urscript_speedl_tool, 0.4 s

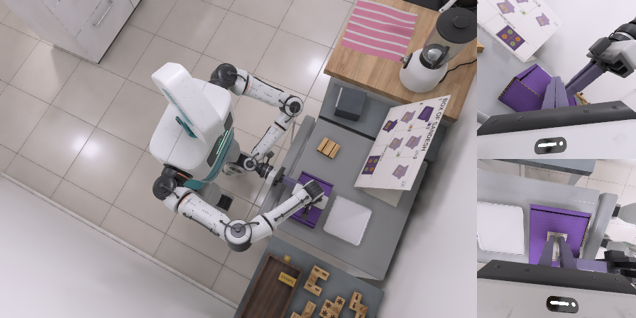R 152 1459 245, 1 100 1, -89 0 46, 14. L 155 1446 297, 90 2 -45, -27 -78 -56, 0. Base. Camera 2388, -9 95 29, 100 9 0

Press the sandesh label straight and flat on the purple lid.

speedl(in_tool([0.000, 0.000, 0.000, 0.00, 0.00, 0.00]), a=5) # right
rq_move(226) # right
speedl(in_tool([0.000, 0.000, 0.000, 0.00, 0.01, 0.00]), a=5) # left
rq_move(225) # left
set_base([0.000, 0.000, 0.000])
